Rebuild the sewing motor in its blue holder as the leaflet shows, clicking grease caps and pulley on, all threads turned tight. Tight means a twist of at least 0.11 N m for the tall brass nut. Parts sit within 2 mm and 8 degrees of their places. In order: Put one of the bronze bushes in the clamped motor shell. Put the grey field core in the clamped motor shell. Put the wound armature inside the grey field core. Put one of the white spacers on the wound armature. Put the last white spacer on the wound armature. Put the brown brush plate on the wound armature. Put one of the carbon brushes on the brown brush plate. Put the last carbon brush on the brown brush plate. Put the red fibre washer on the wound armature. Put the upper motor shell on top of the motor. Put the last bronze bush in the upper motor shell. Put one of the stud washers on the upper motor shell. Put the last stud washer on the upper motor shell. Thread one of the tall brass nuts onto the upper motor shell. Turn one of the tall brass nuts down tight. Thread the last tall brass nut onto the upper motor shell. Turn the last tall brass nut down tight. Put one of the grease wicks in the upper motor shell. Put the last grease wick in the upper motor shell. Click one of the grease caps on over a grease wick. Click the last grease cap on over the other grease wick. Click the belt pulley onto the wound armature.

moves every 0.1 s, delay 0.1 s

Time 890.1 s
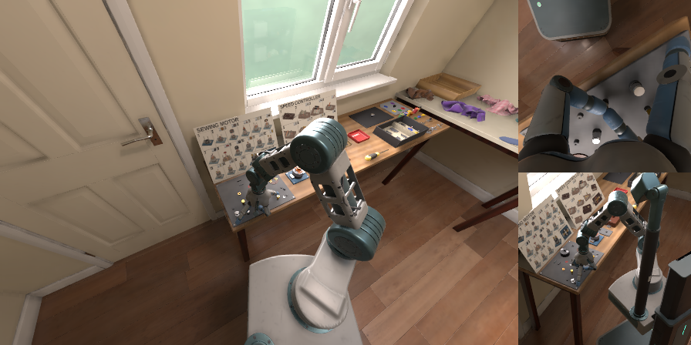C550 R494683352500600500436500577000t500490627i618500644m500510627r383500644e528561324 E499550

R500485500i493500505m500496497r507500505
R500490500i493500505r507500505
Ri493500505r507500505
Ri493500505r507500504
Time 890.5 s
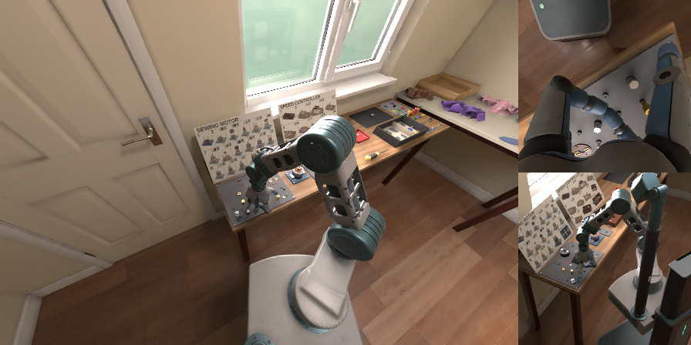C550 R494679352500600500436500577000t500491628i611500649m500510628r390500649e530559322 E499550

Ri494500503r507500504
Ri498500501r506500504
Ri499500500r506500503
Ri496500502r504500502
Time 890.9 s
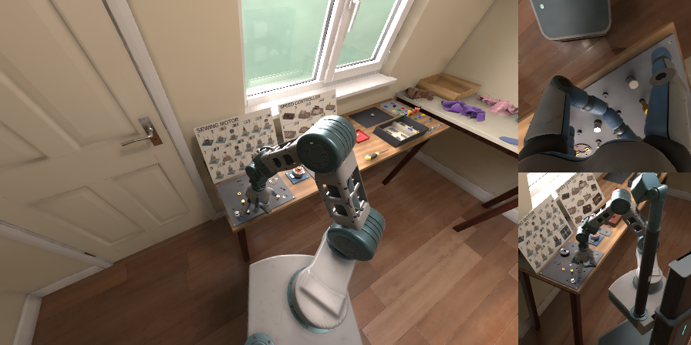C550 R494679352500600500436500577000t500491628i605500653m500510628r398500654e530559322 E499550

Rm500496496r501500500
Ri495500502r502500501
R502494502
R504483504i497500501
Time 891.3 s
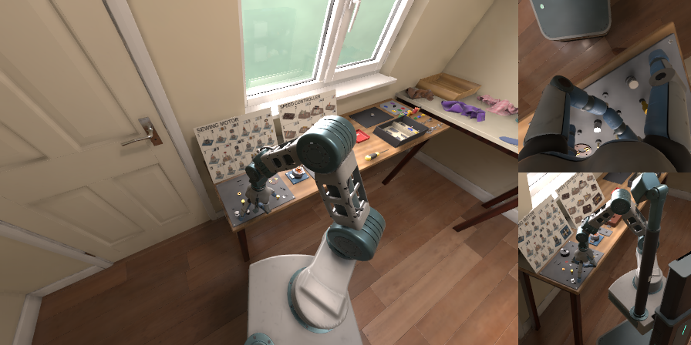C550 R495678353500600500436500577000t500491628i599500655m500510628r402500656e531558322 E499550

R511473511500501500500
R522469521500503500500
R532472531500504500500
R538478538500505500500
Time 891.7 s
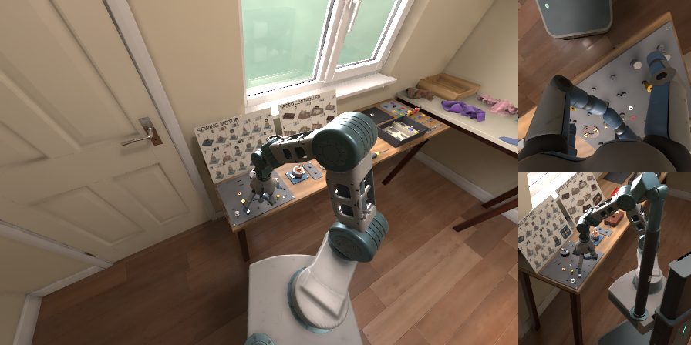C550 R501667359500600500438500579000t500491628i598500655m500510628r403500656e537555320 E499550

R541484542500505499500e522504508
R543490543500505499500
R544494542501505499500
R543496543501506499500
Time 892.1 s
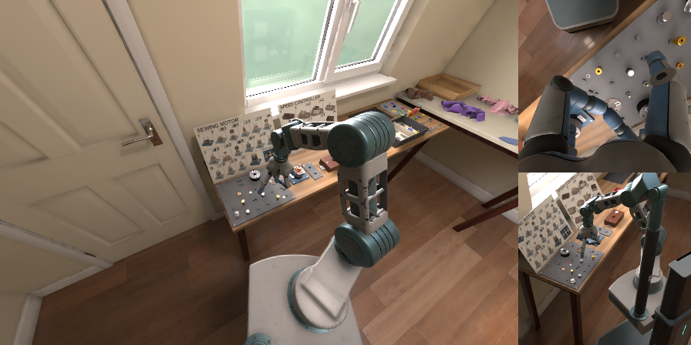C550 R519661377500600500444500583000t500491628i598500655m500510628r403500656e547556324 E499550

R541497541500506499500
R539499538500505499500
R534502534501504499500
R527504528501503499500
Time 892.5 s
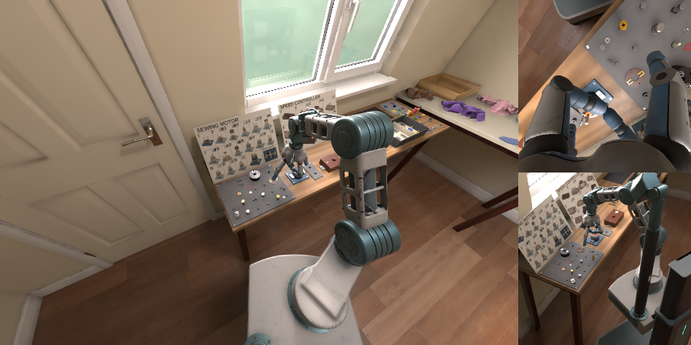C550 R537660395501600500451501587000t500491628i598500655m500510628r403500656e553562334 E499550

R519506519501502500500
R511509512501502500500
R506508506t500502499i502500500m500497497r498500499
Rt500501499i506500497m500498498r494500496
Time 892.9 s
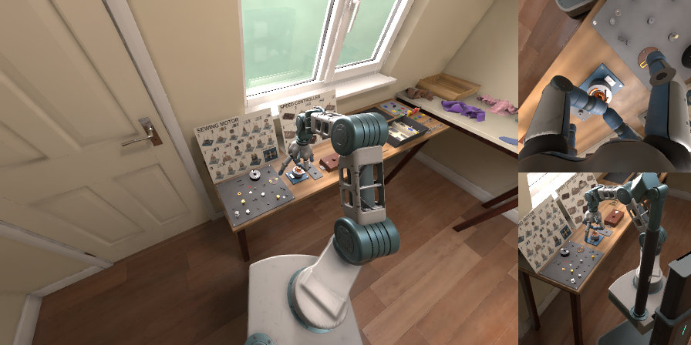C550 R543664402501600500454501589000t500491628i598500655m500510628r402500656e555565339 E499550

Ri508500496r491500495
Ri509500495r491500495
Ri507500496r493500496
hold
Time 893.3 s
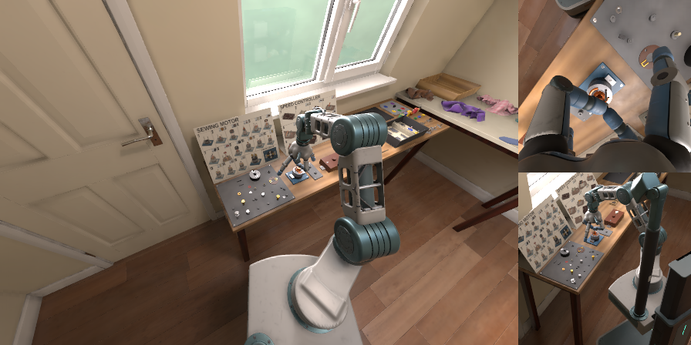C550 R543664402501600500454500589000t500490628i608500651m500510628r393500651e555565339 E499550

Ri503500498r497500498
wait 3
R500501500
R500504500
R500506500
